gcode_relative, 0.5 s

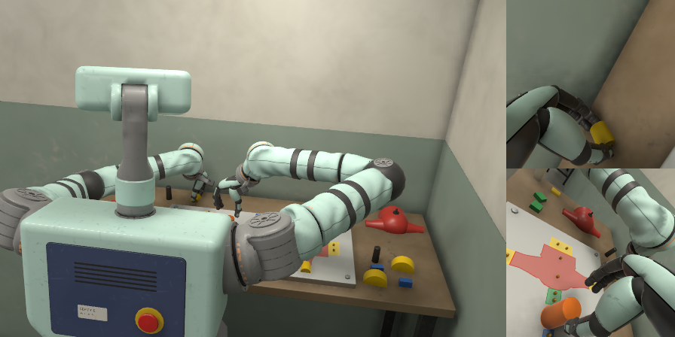R 455 -93 103, 1 0 -100, 50 86 1, 48, tips 13 9 105, 18 69 106, 3 70 105. L 659 43 14, 4 19 -98, -99 17 0, 28, tips 13 -16 105, 17 -56 106, 3 -58 105. Base. Camera -580 -275 760, 89 10 -45, 13 -99 4

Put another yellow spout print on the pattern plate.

T1 G91 G1 X0.0 Y0.0 Z0.0 A0.0 B0.0 C0.0 S56.6
T1 M100 (thumb) -0.1 -17.2 -0.8
T1 M100 (index) -4.5 18.1 -0.7
T1 M100 (middle) 1.4 -30.7 -29.7
T2 G91 G1 X0.0 Y0.0 Z0.0 A0.0 B0.0 C0.0 S10.1
T2 M100 (thumb) 0.7 -13.7 -3.4
T2 M100 (index) 0.0 5.7 -2.1
T2 M100 (middle) 0.0 3.7 -0.6
